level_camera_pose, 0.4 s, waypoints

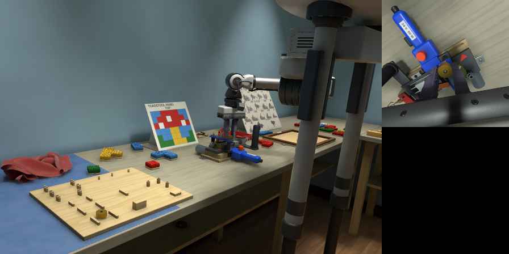R 182 288 1279, 0 100 0, -88 0 -48, 24. Base. Camera 397, 1 20 98, 100 -7 0
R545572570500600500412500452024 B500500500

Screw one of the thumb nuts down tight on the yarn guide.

R545572570500600500407500536000
